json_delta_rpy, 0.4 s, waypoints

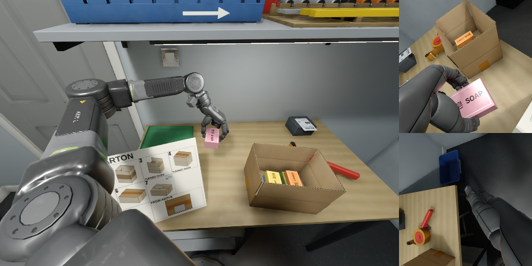R 480 -528 323, 42 82 -38, 42 -55 -72, 30, tips 55 104 74, 27 144 97, 4 153 102, -18 145 97, -40 122 85. L 448 273 228, -19 0 -98, -47 88 9, 49, tips 15 -14 124, 24 -79 125, 6 -79 126, -11 -43 56, -22 -41 51. Base. Head 37 42. Camera 59 49 654, 59 44 -68, 60 -80 0

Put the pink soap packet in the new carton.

{"right": {"position": {"x": -0.1, "y": -0.8, "z": -0.2}, "thumb": {"thumb_x": 0.4, "thumb_y": 0.4, "thumb_z": -0.2}, "index": {"index_x": 0.0, "index_y": 0.0, "index_z": 0.1}, "ring": {"ring_x": 0.1, "ring_y": -0.7, "ring_z": 0.3}, "little": {"little_x": 0.0, "little_y": -0.7, "little_z": 0.7}}, "left": {"position": {"x": 5.0, "y": -149.6, "z": 35.8}, "rotation": {"roll": -0.3, "pitch": -0.2, "yaw": 0.4}, "grip": 0.36, "thumb": {"thumb_x": 1.7, "thumb_y": -18.1, "thumb_z": -3.0}, "index": {"index_x": -0.7, "index_y": 8.8, "index_z": -1.0}, "middle": {"middle_x": -0.3, "middle_y": 9.9, "middle_z": -2.1}, "ring": {"ring_x": -0.2, "ring_y": -0.3, "ring_z": -0.2}, "little": {"little_x": 0.4, "little_y": 0.0, "little_z": 0.0}}, "base": {"forward": 0.1, "left": -0.1, "turn_left": 0.0}, "head": {"pan": -0.1, "tilt": 0.0}}
